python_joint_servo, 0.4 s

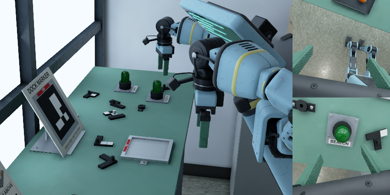R joints 145 81 -107 64 -90 97 145, 430 -700 145, 1 0 -100, 30 -95 1, 78. L joints 30 122 38 127 137 -95 51, 310 303 320, 0 0 -100, 0 -100 0, 110. Torso joints 357. Base. Camera 400 1411 849, 4 -93 -37, -100 -6 3
right.servo_j([2.524, 1.422, -1.865, 1.117, -1.569, 1.696, 2.526])
right.gripper.move(0.078)
left.servo_j([0.518, 2.131, 0.658, 2.215, 2.390, -1.654, 0.883])
left.gripper.move(0.110)
torso.move(0.357)
base.move(0.000, 0.000, 0.000)

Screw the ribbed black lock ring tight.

right.servo_j([2.578, 1.559, -1.801, 1.267, -1.630, 1.802, 2.543])
left.servo_j([0.517, 2.132, 0.657, 2.215, 2.390, -1.653, 0.882])
